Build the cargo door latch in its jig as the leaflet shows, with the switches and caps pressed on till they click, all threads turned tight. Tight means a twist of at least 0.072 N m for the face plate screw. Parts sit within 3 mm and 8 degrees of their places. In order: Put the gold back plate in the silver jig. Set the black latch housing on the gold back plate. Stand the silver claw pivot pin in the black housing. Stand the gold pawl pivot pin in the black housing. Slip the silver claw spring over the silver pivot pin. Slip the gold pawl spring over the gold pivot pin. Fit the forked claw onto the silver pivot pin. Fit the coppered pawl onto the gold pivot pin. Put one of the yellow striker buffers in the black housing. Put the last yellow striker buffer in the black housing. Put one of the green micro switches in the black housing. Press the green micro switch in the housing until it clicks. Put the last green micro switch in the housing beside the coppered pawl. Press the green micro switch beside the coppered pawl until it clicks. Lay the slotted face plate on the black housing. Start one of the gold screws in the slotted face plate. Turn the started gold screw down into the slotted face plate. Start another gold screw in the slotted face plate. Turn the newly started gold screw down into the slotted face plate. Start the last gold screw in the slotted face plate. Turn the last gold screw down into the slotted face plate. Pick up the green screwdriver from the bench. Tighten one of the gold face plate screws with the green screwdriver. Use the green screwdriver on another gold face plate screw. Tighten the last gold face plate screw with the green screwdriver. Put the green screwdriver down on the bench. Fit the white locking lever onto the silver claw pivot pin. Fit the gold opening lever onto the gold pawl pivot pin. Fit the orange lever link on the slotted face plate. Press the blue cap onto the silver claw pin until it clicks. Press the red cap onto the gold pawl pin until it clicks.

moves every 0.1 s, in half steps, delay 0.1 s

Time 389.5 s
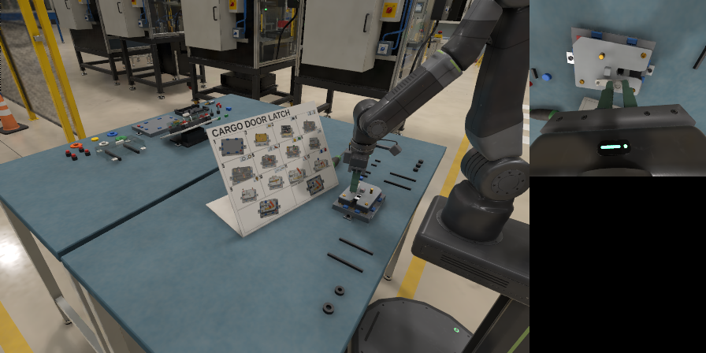C531 R570624440500600500462500407016e617488419

R502504500
R502504500
R502504500
R502504500
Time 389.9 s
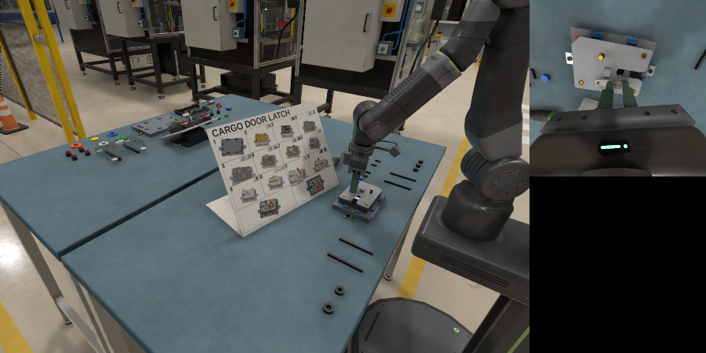C531 R570624440500600500462500407016e616488419

R500504500
hold
R502502500
R502502500
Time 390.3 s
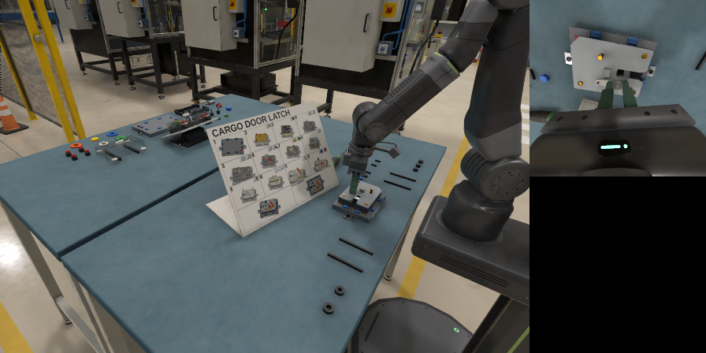C531 R570625440500600500462500407016e615488419

R502504500
R500504500
R500506500
R500506500500500502500
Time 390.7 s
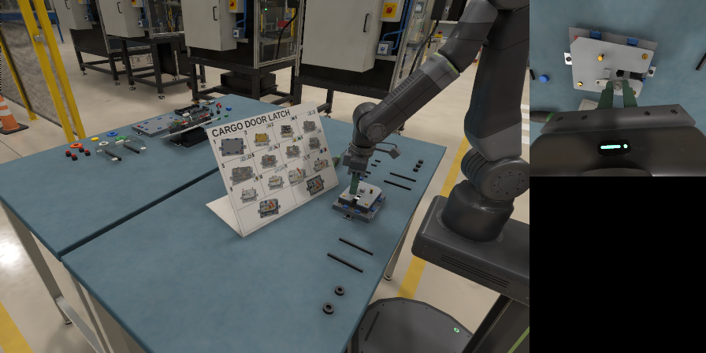C531 R570625440500600500462500407016e615489419

R500506500
hold
hold
hold
R500500500
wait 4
R500500500500500500510
R500500500500500500506
hold
hold
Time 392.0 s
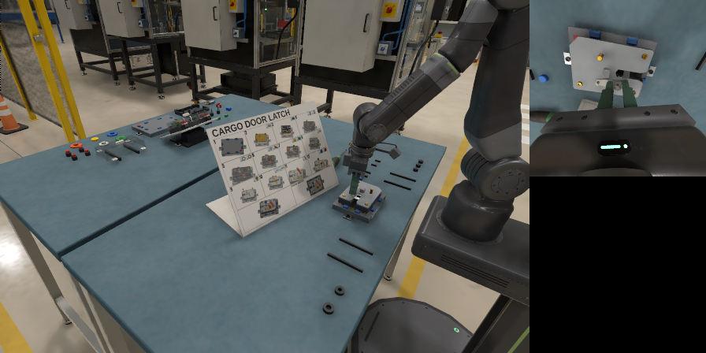C531 R570625440499600500462500407016e615488419

hold
hold
hold
hold
R502474502
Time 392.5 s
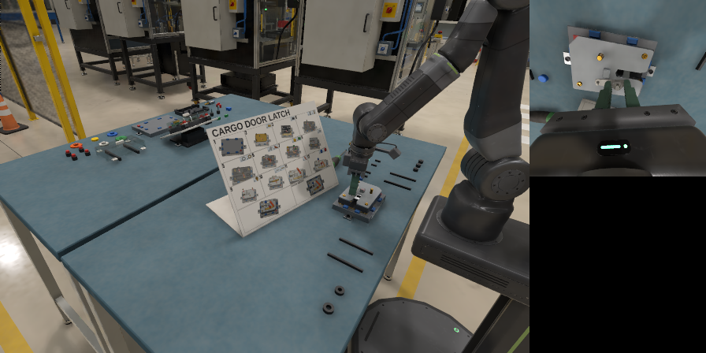C531 R570626440499600500462500407022e615488419

R505450509500504500500
R517454544500524500500
R527472582500546500500
R530486606500558500500
